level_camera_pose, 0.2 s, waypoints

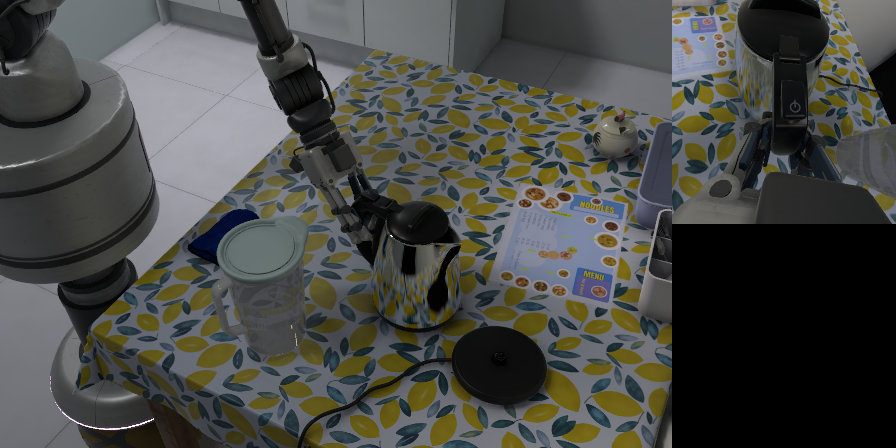R 2 826 888, 40 78 -48, -78 1 -63, 22. Camera 949, -4 68 74, 100 6 0
R500706472540578452422501437022

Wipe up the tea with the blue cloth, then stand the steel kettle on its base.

R499708472537581455422501438000
